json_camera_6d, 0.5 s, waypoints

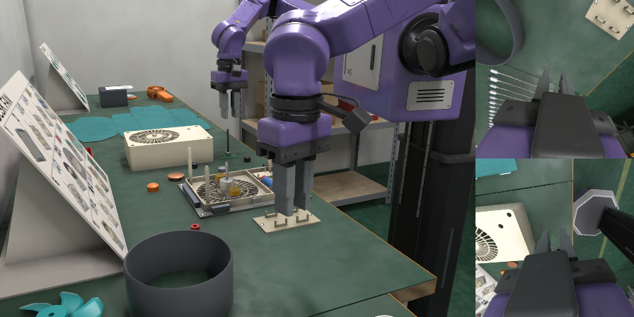R -23 -129 1180, 1 94 33, 91 -14 40, 22. L 77 61 577, 1 95 32, 80 -20 57, 22. Base. Camera 1163, -1 -95 -32
{"right": {"position": [-0.023, -0.129, 1.180], "rotation": [-0.422, -0.294, 0.858, 0.907, -0.145, 0.396], "gripper": 0.022}, "left": {"position": [0.077, 0.061, 0.577], "rotation": [-0.605, -0.252, 0.755, 0.796, -0.204, 0.569], "gripper": 0.022}, "base": [0.000, 0.000, 0.000]}

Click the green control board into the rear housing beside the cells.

{"right": {"position": [-0.027, -0.098, 1.104], "rotation": [-0.421, -0.293, 0.858, 0.907, -0.145, 0.396], "gripper": 0.022}, "left": {"position": [0.077, 0.062, 0.576], "rotation": [-0.605, -0.253, 0.755, 0.796, -0.204, 0.569], "gripper": 0.022}, "base": [0.000, 0.000, 0.000]}
